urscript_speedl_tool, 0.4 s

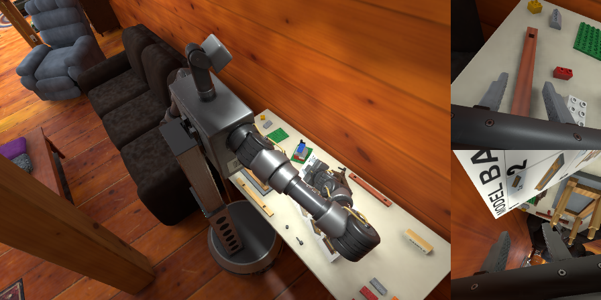R 188 1066 702, -15 57 81, -63 58 -52, 49. L -179 1304 1115, 57 58 59, 72 0 -69, 53. Base. Camera 2105, -15 77 62, 98 19 0

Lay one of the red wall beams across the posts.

speedl(in_tool([0.000, 0.000, 0.000, 0.00, 0.00, 0.00]), a=5) # right
rq_move(141) # right
speedl(in_tool([-0.023, 0.000, 0.046, 0.00, 0.00, 0.00]), a=5) # left
rq_move(131) # left
set_base([0.000, 0.000, 0.000])
